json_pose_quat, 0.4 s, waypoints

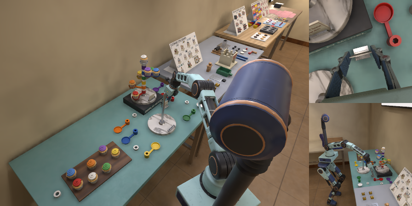R 748 -195 53, 30 9 -95, 26 -96 0, 59. Base. Camera -187 472 996, 65 -40 -64, -49 -87 4
{"arm": {"position": [0.748, -0.195, 0.053], "rotation": [0.023, -0.979, -0.131, -0.154], "gripper": 0.059}, "base": [0.000, 0.000, 0.000]}

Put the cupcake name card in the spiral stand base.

{"arm": {"position": [0.747, -0.195, 0.073], "gripper": 0.049}}
